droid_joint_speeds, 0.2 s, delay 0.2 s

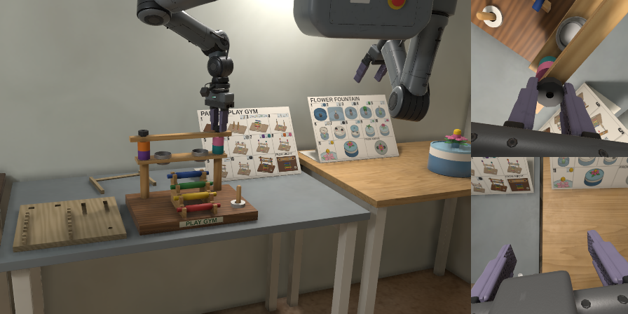R joints -6 -8 6 139 22 -107 -48, 408 -257 435, 47 17 -87, 34 -94 0, 94. L joints 67 57 -97 109 -69 -20 85, 380 296 263, 0 0 -100, 81 59 0, 31. Torso joints 739. Base. Camera -1194 557 615, 94 -19 -28, -19 -98 3

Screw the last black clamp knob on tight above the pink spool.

[0.00, 0.00, 0.00, 0.00, 0.00, 0.00, 0.00, 0.00, 0.09, 0.00, -0.12, 0.02, 0.06, 0.00, -1.98, 0.99, 0.000, 0.000, 0.000, 0.00]
